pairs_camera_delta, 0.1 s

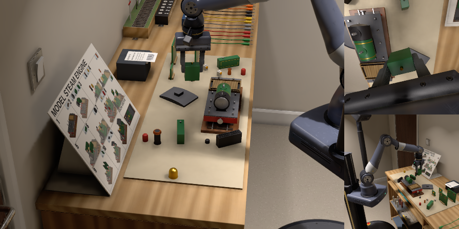R 65 -152 1878, 0 85 53, -100 3 -6, 48. Base. Camera 1904, 0 -84 -54

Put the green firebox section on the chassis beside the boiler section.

position x=+47 y=-19 z=+0 rotation rx=-0.1 ry=+4.9 rz=+2.5 grip=-10 | base forward=+0 left=+0 turn_left=+0.0
